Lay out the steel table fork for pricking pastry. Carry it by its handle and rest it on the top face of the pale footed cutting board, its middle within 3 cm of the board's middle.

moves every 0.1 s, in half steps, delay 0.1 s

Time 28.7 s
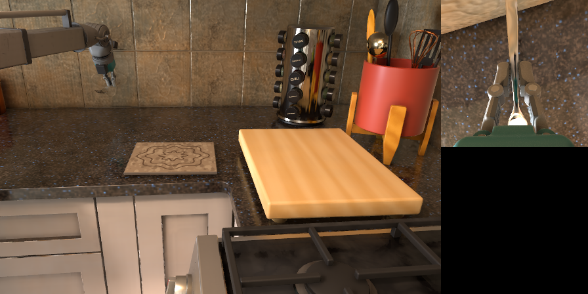C523 R405574563505589546599500489008e396531516

R581498478500512500500
R598500471500514500500
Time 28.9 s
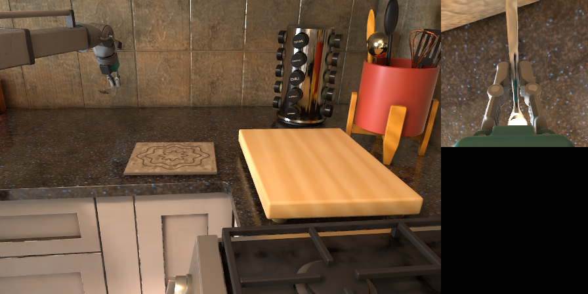C523 R412574561506589546599500486008e403530515

R605500466500514500500
R607500462500516500500
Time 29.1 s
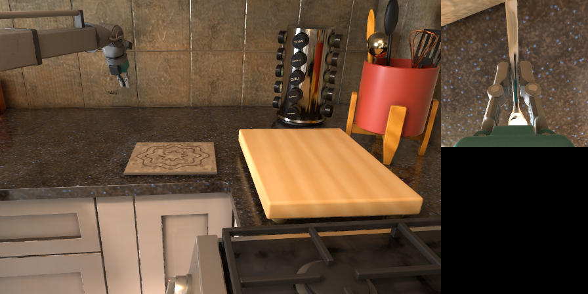C523 R423574558509589546598500481008e412531511

R605498461500516500500
R601498459500516500500
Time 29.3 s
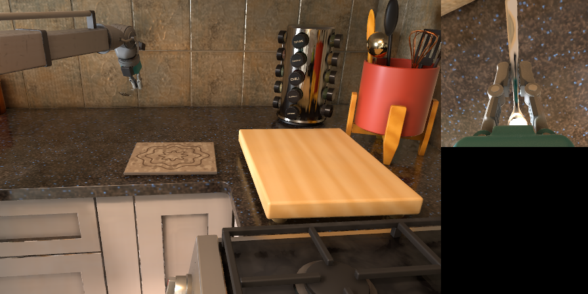C523 R435574554511589545597500475008e421531508

R600498457500516500500
R602498453499516497500
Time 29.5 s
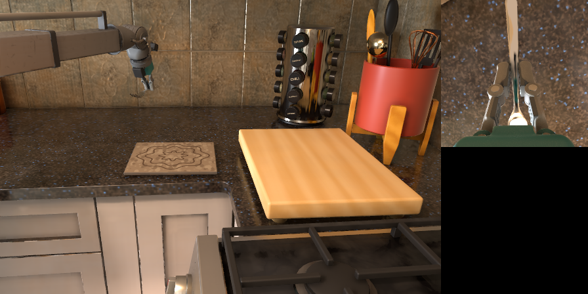C523 R446574549514588545595501469008e430530504

R601500450499516497500
R598500449500516500500
